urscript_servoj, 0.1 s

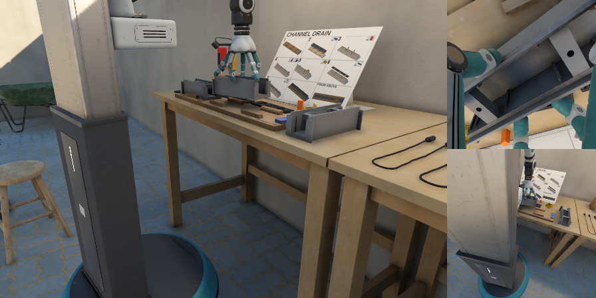R joints 15 25 128 0 27 -17, 452 -103 977, 0 0 -100, 100 3 0, 70, tips 0 -44 147, 104 -34 137, 25 34 146, -26 34 146, -105 -35 136. Torso joints 804. Base. Camera -383 -900 1100, 64 69 -34, 73 -68 -1
servoj([0.2580, 0.4446, 2.2301, -0.0004, 0.4651, -0.2881])
rq_move(142)
set_thumb([0.000, -0.044, 0.147])
set_index([0.104, -0.034, 0.137])
set_middle([0.025, 0.034, 0.146])
set_ring([-0.026, 0.034, 0.146])
set_little([-0.105, -0.035, 0.136])
set_torso([0.804])
set_base([0.000, 0.000, 0.0000])

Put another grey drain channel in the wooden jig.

servoj([0.2403, 0.4341, 2.2490, -0.0020, 0.4575, -0.2212])
rq_move(166)
set_thumb([0.000, -0.024, 0.140])
set_index([0.099, -0.033, 0.141])
set_middle([0.021, 0.019, 0.142])
set_ring([-0.022, 0.017, 0.141])
set_little([-0.099, -0.032, 0.140])
